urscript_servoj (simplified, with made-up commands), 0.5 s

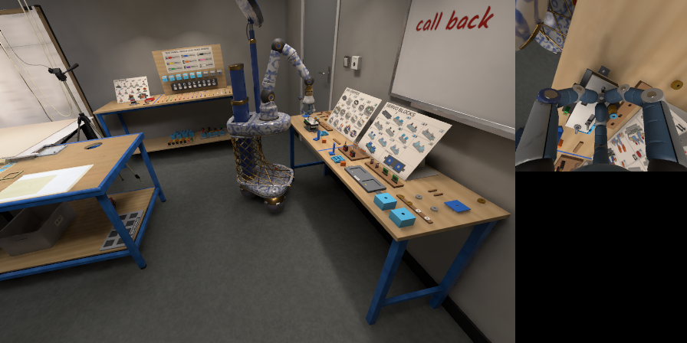R joints -42 12 -30 134 10 36 -17, 362 80 820, 0 0 -100, 93 37 0, 12, tips 0 -14 132, 12 7 133, -12 7 132. Torso joints 430. Base. Camera 429 -1674 1392, -25 81 -53, 97 24 -9
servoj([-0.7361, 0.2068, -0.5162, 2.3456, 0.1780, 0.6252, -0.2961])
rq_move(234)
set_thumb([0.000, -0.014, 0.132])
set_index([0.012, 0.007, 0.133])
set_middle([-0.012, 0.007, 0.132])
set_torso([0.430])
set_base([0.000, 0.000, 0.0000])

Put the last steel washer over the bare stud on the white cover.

servoj([-0.6997, 0.2547, -0.4902, 2.3475, 0.2368, 0.5790, -0.3562])
rq_move(255)
set_thumb([0.000, -0.011, 0.131])
set_index([0.008, 0.004, 0.130])
set_middle([-0.008, 0.005, 0.130])
set_base([0.000, 0.000, -0.0002])
